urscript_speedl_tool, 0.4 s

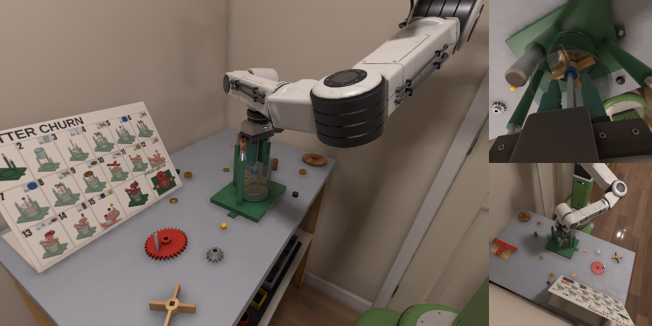R 53 334 670, 1 100 -1, 73 0 69, 31. Base. Camera 472, 3 46 89, 100 -6 0

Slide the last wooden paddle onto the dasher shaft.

speedl(in_tool([-0.001, 0.002, -0.021, 0.00, 0.00, 0.00]), a=5)
rq_move(172)
set_base([0.000, 0.000, 0.000])
